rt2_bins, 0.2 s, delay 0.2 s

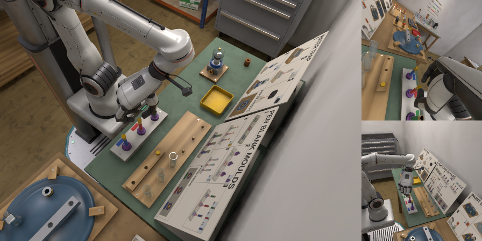R 334 -66 105, -3 -4 -100, -49 -87 5, 10, tips 24 44 154, 25 90 157, 9 61 105, -14 57 91, -30 56 81. Camera 673 -351 802, -27 45 -85, 81 58 6

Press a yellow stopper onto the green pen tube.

0 148 122 127 128 128 128 237 128 128 128 128 128 128 128 128 128 128 128 128 128 128 129
